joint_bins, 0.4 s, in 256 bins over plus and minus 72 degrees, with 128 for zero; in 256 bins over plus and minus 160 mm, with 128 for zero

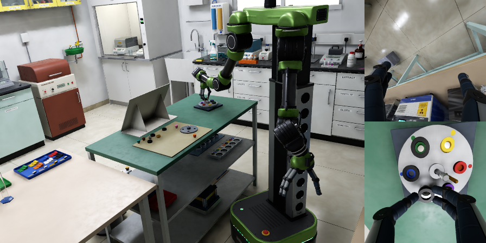R joints 87 30 69 -38 -86 -108, 43 -808 64, 0 1 -100, 94 34 0, 24, tips 0 -21 145, 12 20 146, -12 20 146. L joints 48 14 103 -37 -113 -69, 372 634 127, 25 28 -93, -95 23 -19, 126, tips 0 75 145, 12 -74 147, -12 -74 147. Torso joints 657. Base. Camera 1110 1389 848, -33 -87 -37, -92 39 -9

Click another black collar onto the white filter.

128 128 125 128 131 130 20 128 125 129 128 130 129 128 131 129 128 128 128 128 128 128 255 128 128 128 128 128 128 128 128 128 128 128 128 128
